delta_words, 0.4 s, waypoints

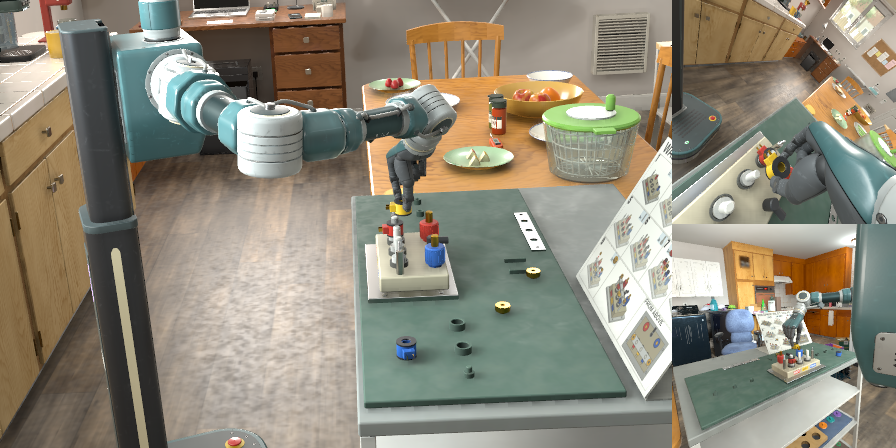R 92 595 1630, 0 100 3, -28 -3 96, 15, tips 15 25 124, 15 65 126, 6 45 63, -10 43 56, -22 42 51. Base. Camera 1548, -2 36 93, 100 5 0

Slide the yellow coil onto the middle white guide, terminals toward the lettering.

R left 12 down 11 near 17 ccw 11 close 15t502519495i503482494m500500500r500500500l501499500 B500500500
